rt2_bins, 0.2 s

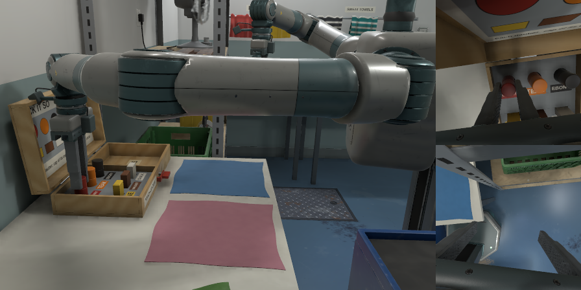R 418 -314 218, 0 0 -100, 0 -100 0, 128. L 735 273 71, 0 0 -100, 25 -97 0, 28. Base. Camera 201 959 426, 26 -92 -31, -96 -28 1

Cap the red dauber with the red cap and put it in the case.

0 128 128 128 128 128 128 0 128 128 127 128 129 128 178 128 128 128
